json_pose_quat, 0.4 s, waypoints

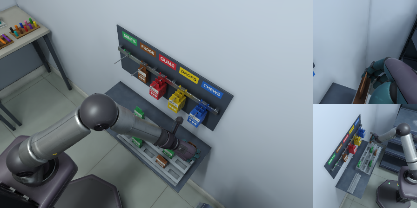R 457 -493 184, 53 -14 -84, -26 -97 0, 53, tips 15 12 125, 21 80 125, 4 81 126, -13 74 122, -28 76 109. Base. Camera 6 -471 1144, 52 20 -83, 42 -91 4
{"arm": {"position": [0.457, -0.493, 0.184], "rotation": [0.036, 0.951, -0.124, 0.281], "gripper": 0.053, "thumb": [0.015, 0.012, 0.125], "index": [0.021, 0.080, 0.125], "middle": [0.004, 0.081, 0.126], "ring": [-0.013, 0.074, 0.122], "little": [-0.028, 0.076, 0.109]}, "base": [0.000, 0.000, 0.000]}

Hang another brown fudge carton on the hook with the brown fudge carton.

{"arm": {"position": [0.465, -0.434, 0.261], "gripper": 0.038, "thumb": [0.016, 0.019, 0.124], "index": [0.021, 0.076, 0.125], "middle": [0.005, 0.077, 0.125]}}
